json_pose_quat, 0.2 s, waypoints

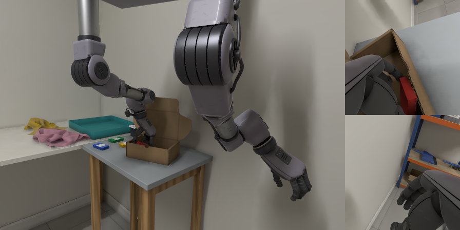R 206 -406 87, 34 -9 -94, -23 -97 1, 31, tips 15 24 124, 23 70 125, 5 70 125, -13 70 121, -33 71 109. L 296 203 54, -8 31 -95, -30 90 32, 36, tips 15 -11 124, 24 -81 125, 5 -44 74, -11 -40 66, -27 -37 59. Base. Camera -456 -372 391, 86 48 -19, 49 -87 4
{"right": {"position": [0.206, -0.406, 0.087], "rotation": [0.025, 0.977, -0.115, 0.178], "gripper": 0.031, "thumb": [0.015, 0.024, 0.124], "index": [0.023, 0.070, 0.125], "middle": [0.005, 0.070, 0.125], "ring": [-0.013, 0.070, 0.121], "little": [-0.033, 0.071, 0.109]}, "left": {"position": [0.296, 0.203, 0.054], "rotation": [0.012, 0.158, -0.974, -0.163], "gripper": 0.036, "thumb": [0.015, -0.011, 0.124], "index": [0.024, -0.081, 0.125], "middle": [0.005, -0.044, 0.074], "ring": [-0.011, -0.040, 0.066], "little": [-0.027, -0.037, 0.059]}, "base": [0.000, 0.000, 0.000]}

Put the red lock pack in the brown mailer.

{"right": {"little": [-0.033, 0.070, 0.109]}, "left": {"position": [0.297, 0.204, 0.052], "rotation": [0.011, 0.157, -0.974, -0.162], "gripper": 0.038, "thumb": [0.015, -0.010, 0.124], "index": [0.024, -0.082, 0.125], "middle": [0.005, -0.044, 0.075], "ring": [-0.011, -0.040, 0.067], "little": [-0.027, -0.037, 0.060]}}
